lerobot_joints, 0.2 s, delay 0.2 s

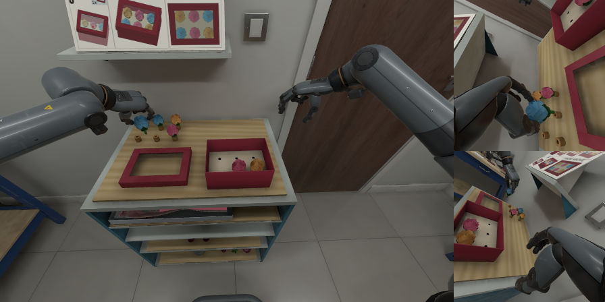R joints 46 68 -23 98 102 -70 -26, 620 -244 201, 8 15 -99, 53 83 17, 66, tips 17 5 123, 27 88 125, 6 88 125, -13 40 66. L joints 47 86 -43 118 69 -45 -10, 634 277 185, 45 25 -86, -59 80 -7, 24, tips 16 -19 123, 26 -74 125, 6 -44 63, -13 -42 57. Torso joints 563. Base. Head -2 45. Camera 131 -3 520, 71 -2 -71, -3 -100 0
{"right_j1.pos": 45.6, "right_j2.pos": 68.3, "right_j3.pos": -22.6, "right_j4.pos": 97.9, "right_j5.pos": 102.0, "right_j6.pos": -70.1, "right_j7.pos": -25.8, "right_grip.pos": 68, "right_thumb_x.pos": 16.5, "right_thumb_y.pos": 5.5, "right_thumb_z.pos": 123.4, "right_index_x.pos": 27.3, "right_index_y.pos": 87.7, "right_index_z.pos": 124.5, "right_middle_x.pos": 5.6, "right_middle_y.pos": 87.6, "right_middle_z.pos": 124.9, "right_ring_x.pos": -13.1, "right_ring_y.pos": 40.4, "right_ring_z.pos": 66.4, "left_j1.pos": 46.9, "left_j2.pos": 86.0, "left_j3.pos": -42.7, "left_j4.pos": 117.8, "left_j5.pos": 69.2, "left_j6.pos": -44.9, "left_j7.pos": -10.2, "left_grip.pos": 25, "left_thumb_x.pos": 16.1, "left_thumb_y.pos": -18.5, "left_thumb_z.pos": 123.5, "left_index_x.pos": 26.0, "left_index_y.pos": -74.0, "left_index_z.pos": 125.0, "left_middle_x.pos": 5.6, "left_middle_y.pos": -44.2, "left_middle_z.pos": 63.2, "left_ring_x.pos": -13.5, "left_ring_y.pos": -41.9, "left_ring_z.pos": 57.2, "t1.pos": 562.8, "forward.pos": 0.0, "left.pos": 0.0, "turn_left.pos": 0.0, "pan.pos": -1.9, "tilt.pos": 45.0}

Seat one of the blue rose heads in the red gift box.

{"right_j1.pos": 45.6, "right_j2.pos": 68.3, "right_j3.pos": -22.6, "right_j4.pos": 97.8, "right_j5.pos": 102.0, "right_j6.pos": -70.1, "right_j7.pos": -25.8, "right_grip.pos": 68, "right_thumb_x.pos": 16.6, "right_thumb_y.pos": 5.9, "right_thumb_z.pos": 123.4, "right_index_x.pos": 27.3, "right_index_y.pos": 87.3, "right_index_z.pos": 124.5, "right_middle_x.pos": 5.6, "right_middle_y.pos": 87.2, "right_middle_z.pos": 124.8, "right_ring_x.pos": -13.3, "right_ring_y.pos": 40.3, "right_ring_z.pos": 65.9, "left_j1.pos": 49.1, "left_j2.pos": 80.7, "left_j3.pos": -43.4, "left_j4.pos": 129.7, "left_j5.pos": 56.5, "left_j6.pos": -54.8, "left_j7.pos": 6.8, "left_grip.pos": 10, "left_thumb_x.pos": 17.8, "left_thumb_y.pos": -29.5, "left_thumb_z.pos": 122.4, "left_index_x.pos": 25.0, "left_index_y.pos": -63.1, "left_index_z.pos": 123.0, "left_middle_x.pos": 5.6, "left_middle_y.pos": -44.2, "left_middle_z.pos": 63.1, "left_ring_x.pos": -13.3, "left_ring_y.pos": -41.6, "left_ring_z.pos": 57.4, "t1.pos": 562.8, "forward.pos": 0.0, "left.pos": 0.0, "turn_left.pos": 0.0, "pan.pos": -1.9, "tilt.pos": 45.0}
